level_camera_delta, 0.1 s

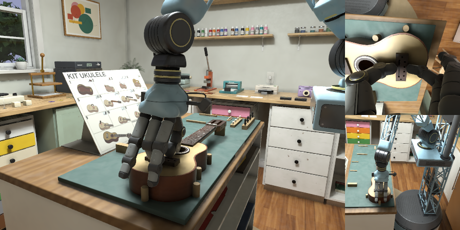R -18 224 529, -3 100 -3, -47 -4 -88, 20, tips 0 -25 158, 30 95 176, 0 19 161, -30 107 171. Base. Camera 307, 0 22 98, 100 -1 0

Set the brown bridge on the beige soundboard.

R500500500t500499500i500500500m500501500r500500500
